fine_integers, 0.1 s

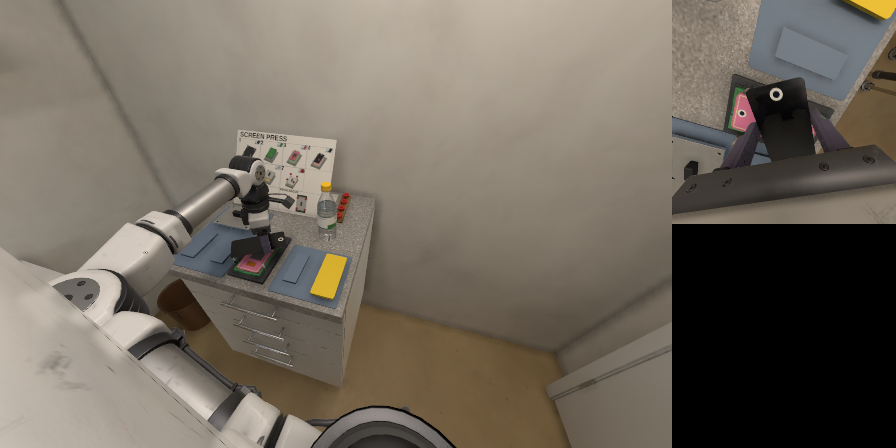R 578 448 90, 0 0 -100, -72 -70 0, 70. Base. Camera 245 39 554, 68 36 -64, 46 -89 0
57795,44765,8981,-28919,12207,2,7019,0,0,0

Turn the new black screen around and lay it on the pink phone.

58201,46472,8730,-30396,7526,-84,6551,-8,-1,-1
